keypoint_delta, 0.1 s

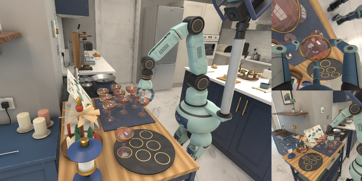R 81 461 956, -1 100 0, 72 0 -69, 79, tips 0 -52 146, 40 21 146, -40 21 146. Base. Camera 585, 2 38 92, 100 -6 0

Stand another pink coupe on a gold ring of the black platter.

R500482494511500490490500510t500508500i487494498m512494498
